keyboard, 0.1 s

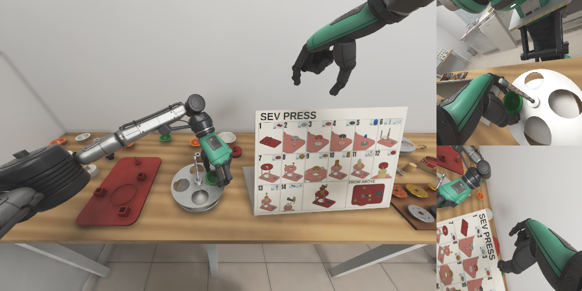R 217 103 338, 25 94 23, -65 -1 76, 43, tips 15 7 124, 15 87 125, 7 44 75, -10 40 66, -21 39 59. L -11 371 295, 1 100 -1, -64 2 77, 53, tips 15 -12 124, 23 -80 126, 6 -80 125, -10 -41 62, -21 -40 56. Base. Head 0 32. Camera 437, 0 64 77, 100 0 0

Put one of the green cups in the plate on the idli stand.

R> x1 L> x15
